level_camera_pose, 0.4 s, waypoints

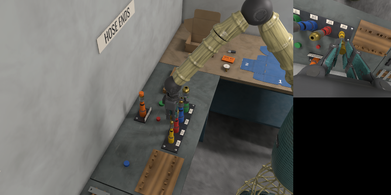R 89 1144 957, 0 100 -1, -38 -1 -92, 15. Base. Camera 1388, -3 72 69, 100 4 0
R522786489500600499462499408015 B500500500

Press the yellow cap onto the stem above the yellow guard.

R523792489500600499461499408000
